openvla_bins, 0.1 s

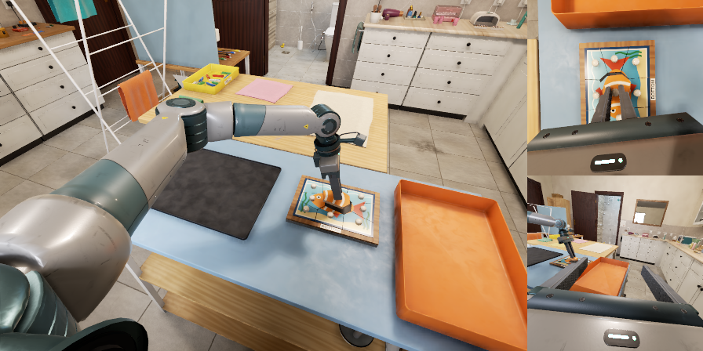R 530 283 231, 8 -62 78, 100 8 -4, 128. L 233 55 776, 32 75 58, -23 65 -72, 17. Base. Head 26 43. Camera 637, 0 -73 -68

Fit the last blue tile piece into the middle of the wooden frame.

128 128 128 128 128 128 255 128 129 129 128 128 128 0 128 128 128 128 128
